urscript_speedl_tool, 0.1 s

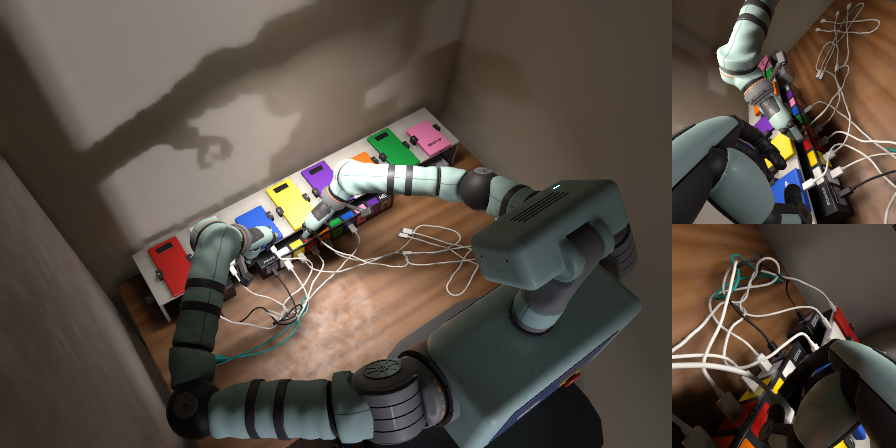R -27 1178 727, -11 99 10, -81 -3 -59, 3, tips 15 27 91, 16 48 92, 5 37 52. L -134 1031 585, -6 100 6, -66 0 -76, 9, tips 15 -24 90, 14 -55 92, 5 -36 62. Base. Camera 2074, 2 84 54, 100 -2 0

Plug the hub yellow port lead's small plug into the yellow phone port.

speedl(in_tool([-0.015, -0.001, 0.002, -0.01, 0.03, 0.00]), a=5) # right
rq_move(255) # right
set_thumb([0.000, 0.010, -0.006]) # right
set_index([0.003, -0.015, -0.010]) # right
set_middle([0.000, 0.000, 0.000]) # right
speedl(in_tool([0.000, 0.000, 0.000, 0.00, 0.00, 0.00]), a=5) # left
rq_move(226) # left
set_thumb([0.000, 0.000, 0.000]) # left
set_index([0.000, 0.000, 0.000]) # left
set_middle([0.000, 0.000, 0.000]) # left
set_base([0.000, 0.000, 0.00])
